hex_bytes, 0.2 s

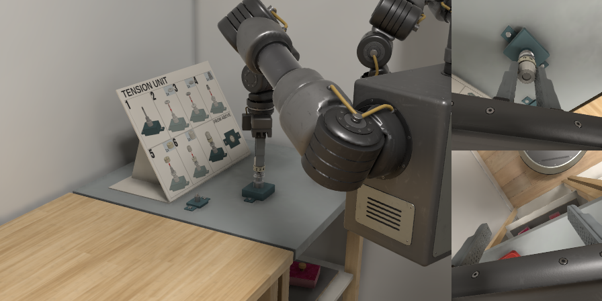R 346 446 1336, 14 99 -2, -73 9 -67, 110. L 88 541 1489, 0 100 0, 2 0 -100, 24. Camera 637, 0 33 94, 100 -1 0

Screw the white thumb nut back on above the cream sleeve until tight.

8008008008008008000008017F98037FD7FFD0BFF4
